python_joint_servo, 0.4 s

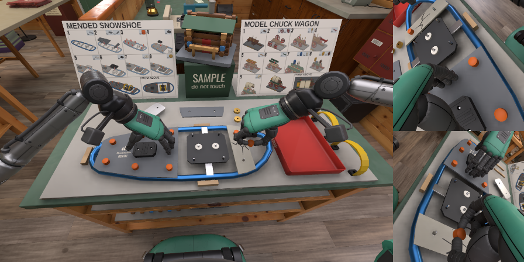R joints 115 77 -116 125 113 -51 -46, 378 -175 910, 0 0 -100, 14 99 0, 5, tips 17 32 106, 18 60 108, 6 45 63, -10 43 56, -22 42 51. L joints 46 43 -41 119 74 -92 -34, 397 119 882, 2 23 -97, -1 97 23, 96, tips 15 12 123, 21 -106 124, 4 -106 125, -13 -107 122, -28 -104 102. Torso joints 232. Base. Head -3 43. Camera 137 -4 1278, 63 -5 -77, -6 -100 1
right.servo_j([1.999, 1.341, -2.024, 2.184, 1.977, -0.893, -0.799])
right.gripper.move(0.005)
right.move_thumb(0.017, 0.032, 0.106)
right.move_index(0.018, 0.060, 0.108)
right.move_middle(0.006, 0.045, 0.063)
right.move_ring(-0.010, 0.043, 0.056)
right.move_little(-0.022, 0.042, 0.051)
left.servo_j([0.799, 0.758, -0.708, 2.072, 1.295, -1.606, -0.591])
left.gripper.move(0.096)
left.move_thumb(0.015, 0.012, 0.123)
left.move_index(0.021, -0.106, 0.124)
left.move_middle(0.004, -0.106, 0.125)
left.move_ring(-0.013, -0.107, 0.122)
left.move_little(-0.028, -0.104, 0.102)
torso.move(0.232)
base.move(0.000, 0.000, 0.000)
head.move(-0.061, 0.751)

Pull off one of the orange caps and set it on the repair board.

right.servo_j([1.961, 1.170, -1.992, 1.795, 2.174, -0.957, -1.010])
right.gripper.move(0.000)
right.move_thumb(0.018, 0.038, 0.103)
right.move_index(0.020, 0.053, 0.104)
left.servo_j([0.814, 0.737, -0.748, 2.049, 1.261, -1.631, -0.580])
left.move_middle(0.001, -0.126, 0.120)
torso.move(0.231)
